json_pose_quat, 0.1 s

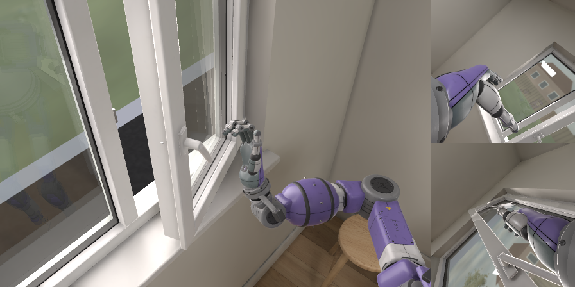R 401 -494 1421, 79 13 60, -38 -66 64, 0, tips 64 96 80, 23 81 105, 5 85 111, -13 78 106. L 313 102 1527, 35 -94 -3, -94 -34 -2, 96, tips 15 12 123, 21 -106 124, 4 -106 125, -13 -107 122. Camera 442 152 2055, -3 -72 -70, -100 6 -2
{"right": {"position": [0.401, -0.494, 1.421], "rotation": [0.339, 0.383, 0.233, 0.827], "gripper": 0.000, "thumb": [0.064, 0.096, 0.080], "index": [0.023, 0.081, 0.105], "middle": [0.005, 0.085, 0.111], "ring": [-0.013, 0.078, 0.106]}, "left": {"position": [0.313, 0.102, 1.527], "rotation": [0.394, 0.584, -0.415, 0.575], "gripper": 0.096, "thumb": [0.015, 0.012, 0.123], "index": [0.021, -0.106, 0.124], "middle": [0.004, -0.106, 0.125], "ring": [-0.013, -0.107, 0.122]}}

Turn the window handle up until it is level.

{"right": {"position": [0.403, -0.506, 1.405], "rotation": [0.374, 0.399, 0.159, 0.822], "thumb": [0.065, 0.096, 0.080]}}
